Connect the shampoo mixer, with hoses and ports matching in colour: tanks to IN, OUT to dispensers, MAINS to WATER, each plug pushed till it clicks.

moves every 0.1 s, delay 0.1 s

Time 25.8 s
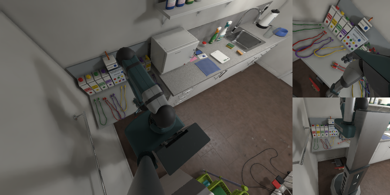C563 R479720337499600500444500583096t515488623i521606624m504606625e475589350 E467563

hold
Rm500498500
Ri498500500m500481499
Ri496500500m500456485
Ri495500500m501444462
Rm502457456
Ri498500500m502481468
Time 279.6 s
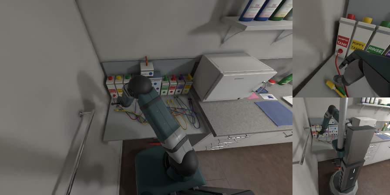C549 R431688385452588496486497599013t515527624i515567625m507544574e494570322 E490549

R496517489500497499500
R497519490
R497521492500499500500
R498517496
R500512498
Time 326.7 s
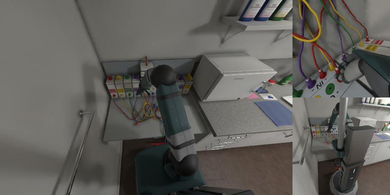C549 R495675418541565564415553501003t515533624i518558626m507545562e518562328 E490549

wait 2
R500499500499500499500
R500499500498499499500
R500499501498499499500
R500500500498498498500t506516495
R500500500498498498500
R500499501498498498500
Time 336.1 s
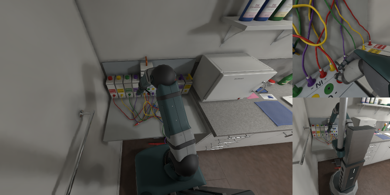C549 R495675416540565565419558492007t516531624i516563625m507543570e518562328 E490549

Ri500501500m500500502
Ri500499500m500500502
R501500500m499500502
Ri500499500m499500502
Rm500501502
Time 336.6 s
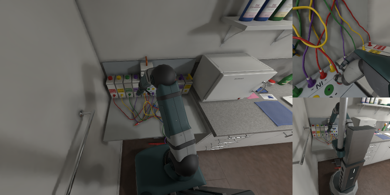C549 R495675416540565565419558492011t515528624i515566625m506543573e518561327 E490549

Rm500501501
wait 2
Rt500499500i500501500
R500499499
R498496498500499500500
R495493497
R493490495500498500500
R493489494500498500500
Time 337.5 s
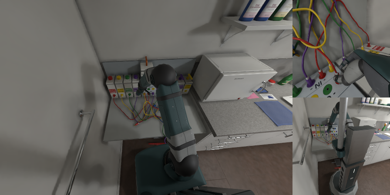C549 R494673415539564566419558491012t515527624i515566625m506544574e517560326 E490549

R495492496
hold
hold
hold
hold
R502503501t500501500
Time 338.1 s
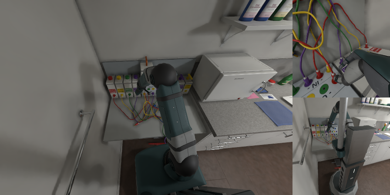C549 R492671414538564566419558490012t515527624i515567625m506544574e517558324 E490549

R504506503500501500500t501506499i501495499m500500499
R505507504t500501500i499500500m500500501
R505507503500501500500t501507498i501493498m500500499
R505508503500501500500t500498500i500502500m500500501
R505507503t500498501i500501501
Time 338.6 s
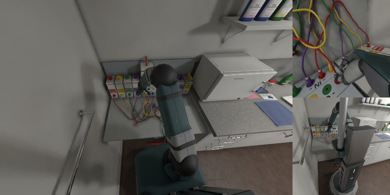C549 R494674415539564566419558491006t516532623i516563624m506543574e517560326 E490549

R503504503
R502501501
hold
Rt500506500i500494500
hold
Rt500506500i500493500
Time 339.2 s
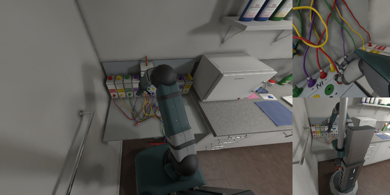C549 R495675416539564566419558492009t515529625i516565626m506543575e518561327 E490549

Rt500505500i501494500
Rt500505498i501494498m500500499
Rt501517494i503482493m500500497
Rt500503499i500496499m500500499
R500500502t501509497i502490497m500500498
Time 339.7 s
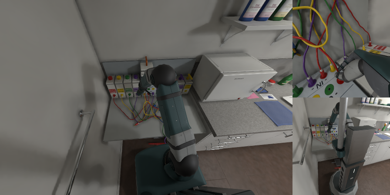C549 R495675416539564566419558492000t515537624i516555625m506544574e518561327 E490549

R500499504500501500500t502519493i504480492m500500497
R500498506t503525489i505475488
R500498507t502523491i504478490m500500497
R500498508t502520492i504481491m500500497
R500498510t501518493i503482492m500500497
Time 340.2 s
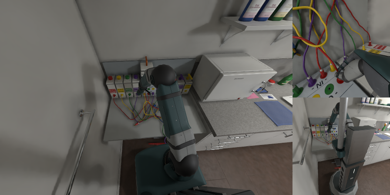C549 R495675417540565565419558492000t516537624i516554625m506544570e518562328 E490549

R500498511t501516494i503484493m500500497
R500498513i502485494m500500497
R501498512501501500500t498515495m500500497
R501497514t498516494i498484493m500500497
R500498516t499517494i500483493m500501498
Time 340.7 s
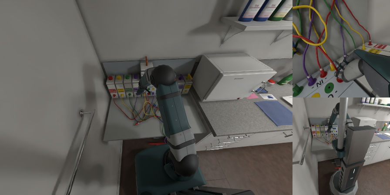C549 R495675418541565564419558492000t518538624i520555625m506544565e518562329 E490549

R500497517t499516494
R500496518t500517494i503482493m500501499
Rt499517494i501481492
R501498516
R500499516
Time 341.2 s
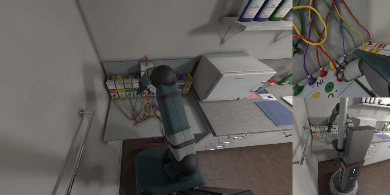C549 R496674419541566563419558492000t519539624i518556626m506545563e518563330 E490549

Rt496515494i498482492
R500500514t495514495i497482493
R500499514
R500499511t497512496i501482493
R500499503t497507497i500487495m500499503
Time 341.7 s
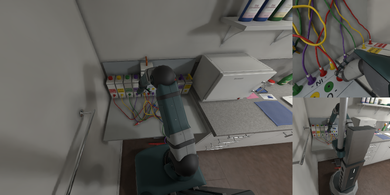C549 R495675419541565564419558492000t520540623i518557626m506545563e518563330 E490549

R499502496502499501500t496497500i499498498m500499506
R499502494t496490501i498507499m500499510
R499501495t497489501i498509500
R500500496t498491501i498509500m500500505
R500500496500499500500t499496500i499504500m500500502
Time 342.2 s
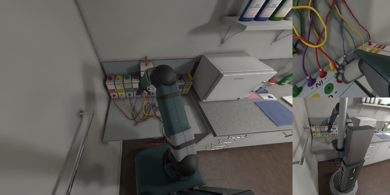C549 R495675417540565565419558492008t515530624i515564625m506544572e518561328 E490549

Rt500499500i500501500m500500501
R500500499500500500500m500500501
hold
hold
hold
Rt500499500
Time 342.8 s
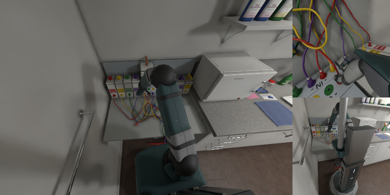C549 R495675416540565565419558492011t515528624i515566625m506544574e518561327 E490549

R500499499
R498496498
R496493497500499500500
R493490495500498500500
R493488494500498500500
R495492496
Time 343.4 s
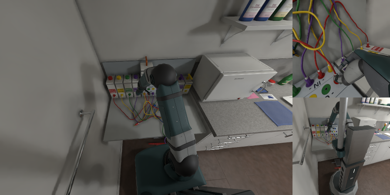C549 R493672414538564566419558491012t515527624i515566625m506544574e517559325 E490549

hold
hold
hold
hold
R500495497500499500500
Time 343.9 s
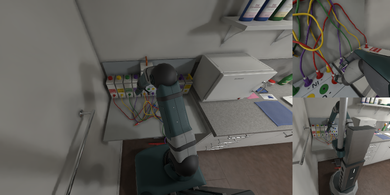C549 R492671413538565566419558490012t515527624i515566625m506544574e517558324 E490549

R499489493500498499500
R501484484498494497500
R506483477496491494500
R513484473495489492500
R520486472494488491500
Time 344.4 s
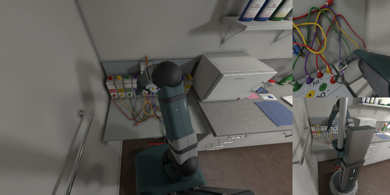C549 R493664406536564568424562481012t515527624i515566625m506544574e519553319 E490549

R528487472493489491500
R536488472493489491500
R542489472492491491500
R547490474492493492500
R549491477492495493500
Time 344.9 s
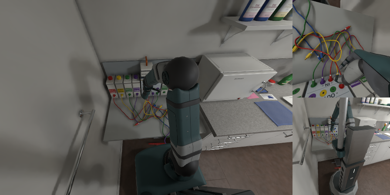C549 R509658392533567567440570460012t515527624i515566625m506544574e526544308 E490549

R551493479492497494500
R553494481493499496500
R553495483494501497500
R554497485494504498500
R552499487495505498500
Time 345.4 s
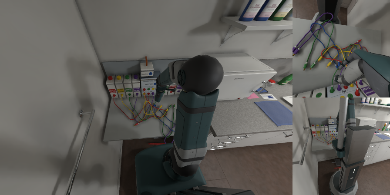C549 R535655381537571560448569450012t515527624i515566625m506544574e535539301 E490549

R540501491497505499500
R525502494498505500500
R512501498
hold
hold
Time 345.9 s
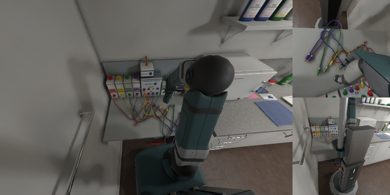C549 R549655378541573554445568451012t515527624i515566625m506544574e540539299 E490549

R501500500
hold
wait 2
B500500505
B499500514
B499500525
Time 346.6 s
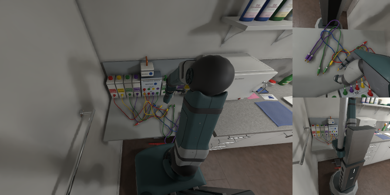C549 R549655378542573554445568451012t515527624i515566625m506544574e540539299 E490549

B498500535
R499500500 B498500544
B497500552
B497500560
B496500567
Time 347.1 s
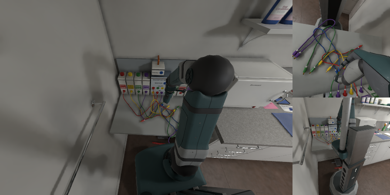C549 R549655378542573554445568451012t515527624i515566625m506544574e541539300 E490549

R499500500 B496500573
B496500578
B496500582
B495500584
B495500585
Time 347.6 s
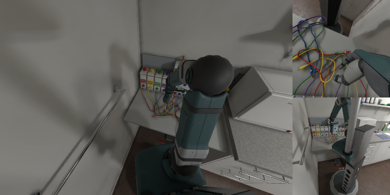C549 R549655378542573554445568451012t515527624i515566625m506544574e540539300 E490549

B495500585
B496500584
R500500500 B496500581
B496500577
B496500571
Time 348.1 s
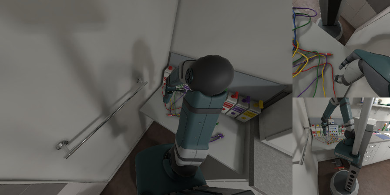C549 R549655378542573554445568451012t515527624i515566625m506544574e541539300 E490549

B496500565
B497500558
B497500550
R501500500 B498500541
B498500532
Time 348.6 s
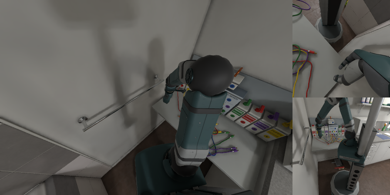C549 R549655378542573554445568451012t515527624i515566625m506544574e541539300 E490549

B499500521
B499500511
R501500500 B496500503
B487500500
B474500499
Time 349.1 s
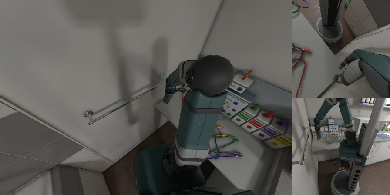C550 R550655377542573554445568451012t515527624i515566625m506544574e540539299 E490549

B460500500
R500498498501500500500 B449500501
B441500501
B437500501
R500500499 B435500501
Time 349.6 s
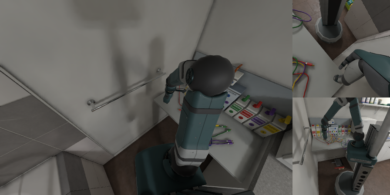C549 R550655378542573554445568451012t515527624i515566625m506544574e539539303 E490549

B435500501
B438500501
B445500500
B455500500
B467500500
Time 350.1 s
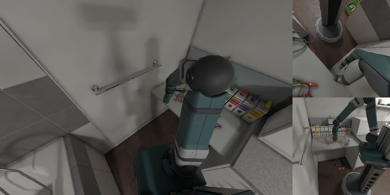C549 R549655378542573555445568451012t515527624i515566625m506544574e539539302 E490549

B480500500
B492500499
B499500493
B501500482
B500500469
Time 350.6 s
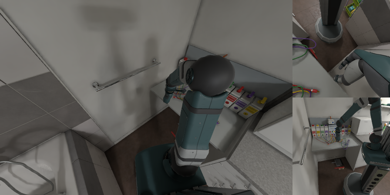C550 R550655378542573555445568451012t515527624i515566625m506544574e540539299 E490549

R502500499 B500500459
B500500450
B500500442
B500500434
B500500427
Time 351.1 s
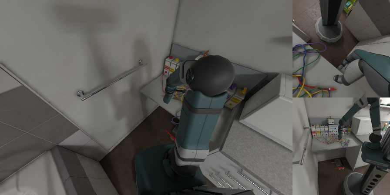C549 R550655378542573554445568451012t515527624i515566625m506544574e539539299 E490549

R501499500 B500500422
B500500419
R501500500 B500500417
B500500417
B500500417
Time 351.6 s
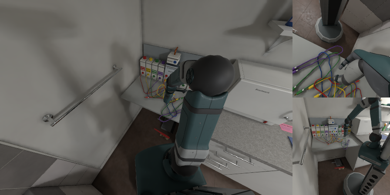C549 R550655378542573554445568451012t515527624i515566625m506544574e539539299 E490549

B501500420
B501500424
B500500430
B500500436
B500500445
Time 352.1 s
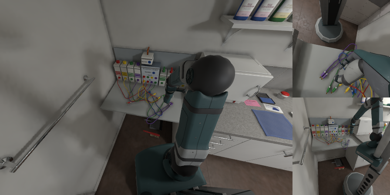C550 R550655378542573554445568451012t515527624i515566625m506544574e539539299 E490549

R499500500 B500500453
B500500464
B500500474
B500500486
R499500500 B504500495
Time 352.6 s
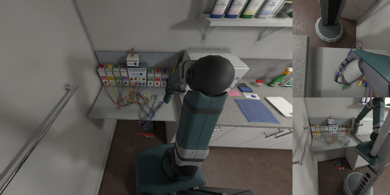C549 R550655378542573554445568451012t515527624i515566625m506544574e540539299 E490549

B515500500
R499500501 B529500501
B537500501
B532500500
B517500500
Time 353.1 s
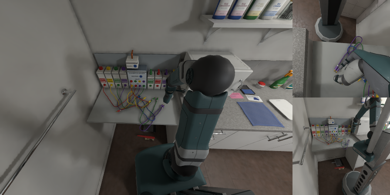C550 R550655377542573554445568451012t515527624i515566625m506544574e540539297 E490549

hold
hold
hold
hold
hold
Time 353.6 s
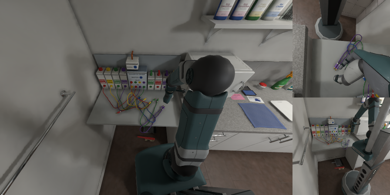C550 R550655378542573554445568451012t515527624i515566625m506544574e540539299 E490549

hold
hold
hold
R493499505501502501500
R484498510503505501500
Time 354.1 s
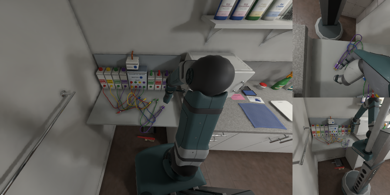C549 R549655378542573554445568451012t515527624i515566625m506544574e540539299 E490549

R472504518507513504500
R464511523510521507500
R461516525512526510500
R462517524512527512500
R463517523511527513500
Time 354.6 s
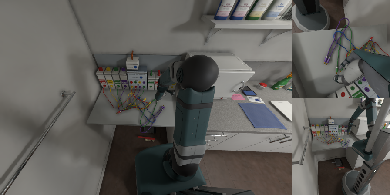C549 R534659388551570550427566482012t515527624i515566625m506544574e535541305 E490549

R464517523511527515500
R465518522510526516500
R466518521509526517500
R467517521508525518500
R468518521508525520500
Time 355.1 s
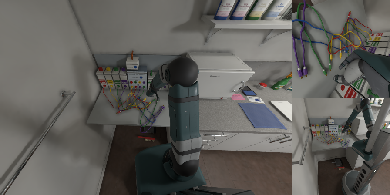C549 R518669399551577537414542530012t515527624i515566625m506544574e529548315 E490549

R468519520508524521500
R468520520507523522500
R468522521506522522500
R469523521506519521500
R475522517504513516500
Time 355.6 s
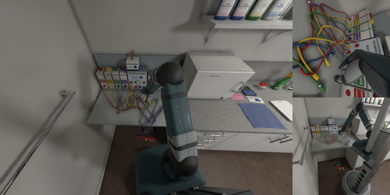C549 R501679409533590528426507567012t515527624i515566625m506544574e523557325 E490549

R482518511502506509500
R490510505501502504500
hold
hold
hold
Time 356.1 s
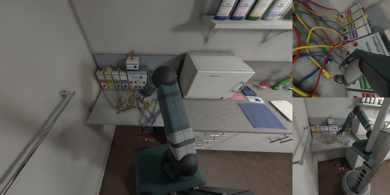C549 R495685413525593528432496573012t515527624i515566625m506544574e519565331 E490549

hold
Rt501498500i500502500
R500501500501499499500
R500502499504496497500
R500504498506493495500
R500505497508491493500
R500506497508491493500
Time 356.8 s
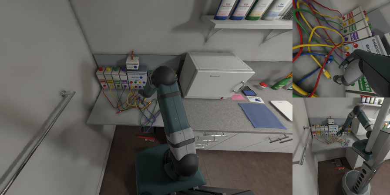C549 R495686413527590534428496569015t515525624i515567625m506544574e519565331 E490549

R500507497508491493500
R500508497508491493500
R500511498507493494500
R500514498505495495500
R500519498503497497500
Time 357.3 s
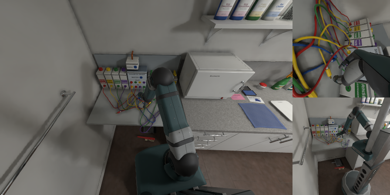C549 R495690413531581550418496557015t515525624i515568625m506544574e517568333 E490549

R500521499
R500518500
R500512500
hold
R500502499
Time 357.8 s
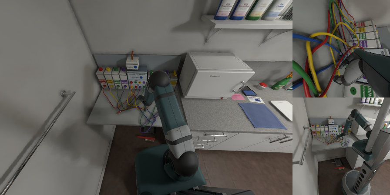C549 R495699412531579553416497554015t515525624i515568625m506544574e516575337 E490549

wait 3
R500500500
R501501500t500506500i500495500
hold
Rt500506500i500495500
Rt500505500i501494500
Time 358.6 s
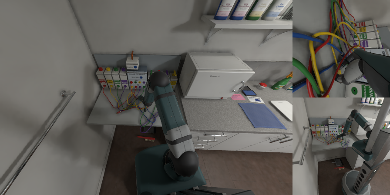C549 R495699412531579553416497554008t515530625i515564626m506544574e516576338 E490549

Rt500505500i501495500
Ri500496500
Rt500506498i501494498m500500499
Rt501512495i502487495m500500497
Rt501518493i503482492
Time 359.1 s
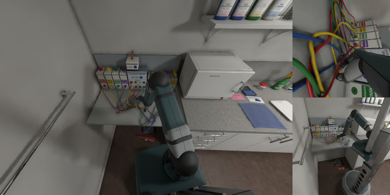C549 R495699412531579553416497554004t515533625i516560626m506544574e516576338 E490549

Ri503483493m500500497
Rt502518494m500500497
Rm500500497
Rm500500497
hold
